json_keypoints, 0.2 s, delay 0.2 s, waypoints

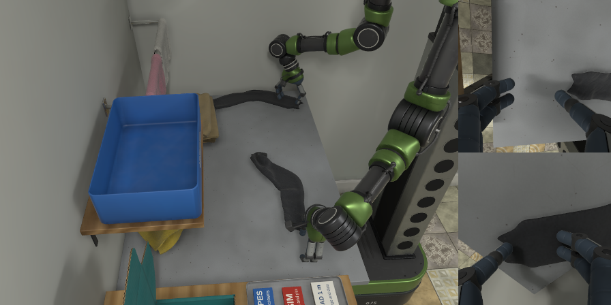R 317 -352 34, 5 -5 -100, 82 -57 7, 59, tips 0 -39 145, 12 38 147, -12 38 146. L 394 402 86, 14 -14 -98, 0 -99 14, 54, tips 0 36 146, 12 -35 147, -12 -35 146. Base. Camera 600 996 1001, -1 -73 -68, -100 4 -3
{"right": {"points": [310.1, -346.6, 153.5, 284.1, -329.5, 31.0, 349.0, -374.9, 36.6], "thumb": [0.0, -38.7, 145.4], "index": [11.5, 37.8, 146.7], "middle": [-11.5, 37.7, 146.3]}, "left": {"points": [376.5, 419.0, 203.3, 393.4, 365.5, 90.9, 393.7, 439.1, 80.5], "thumb": [0.0, 36.4, 145.8], "index": [11.5, -34.9, 146.5], "middle": [-11.5, -35.1, 146.4]}, "base": [0.0, 0.0, 0.000]}

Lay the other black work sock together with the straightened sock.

{"right": {"points": [310.2, -361.8, 143.2, 275.0, -343.0, 23.2, 345.1, -381.4, 23.2], "thumb": [0.0, -39.0, 145.4], "middle": [-11.5, 37.5, 146.3]}, "left": {"points": [375.9, 419.3, 203.1, 392.8, 365.4, 90.8, 393.1, 439.7, 80.2], "index": [11.5, -34.7, 146.6], "middle": [-11.5, -35.6, 146.4]}, "base": [0.0, 0.1, 0.000]}
